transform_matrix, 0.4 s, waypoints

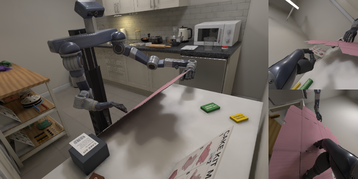R 426 -213 20, 74 0 -68, 35 85 39, 96, tips 15 -13 123, 21 106 124, 4 107 125, -13 107 122, -28 104 102. L 635 213 102, 20 -73 -66, -18 63 -75, 0, tips 33 -78 95, 29 -109 121, 5 -41 64, -10 -38 58, -22 -37 54. Base. Camera 1000 -652 546, -61 65 -45, 76 64 -11
right matrix: -0.577 0.354 0.736 0.426 0.526 0.850 0.003 -0.213 -0.625 0.389 -0.677 0.020; gripper: 0.096; thumb: 0.015 -0.013 0.123; index: 0.021 0.106 0.124; middle: 0.004 0.107 0.125; ring: -0.013 0.107 0.122; little: -0.028 0.104 0.102
left matrix: -0.964 -0.177 0.200 0.635 -0.267 0.633 -0.727 0.213 0.002 -0.754 -0.657 0.102; gripper: 0.000; thumb: 0.033 -0.078 0.095; index: 0.029 -0.109 0.121; middle: 0.005 -0.041 0.064; ring: -0.010 -0.038 0.058; little: -0.022 -0.037 0.054
base: 0.000 0.000 0.000

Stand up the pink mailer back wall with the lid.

right matrix: -0.578 0.350 0.737 0.428 0.530 0.848 0.014 -0.213 -0.620 0.399 -0.676 0.017; gripper: 0.089; thumb: 0.019 -0.006 0.124; middle: 0.004 0.106 0.125
left matrix: -0.964 -0.178 0.200 0.649 -0.268 0.633 -0.727 0.178 0.003 -0.754 -0.657 0.102; thumb: 0.032 -0.079 0.095; index: 0.029 -0.109 0.122; little: -0.022 -0.038 0.055
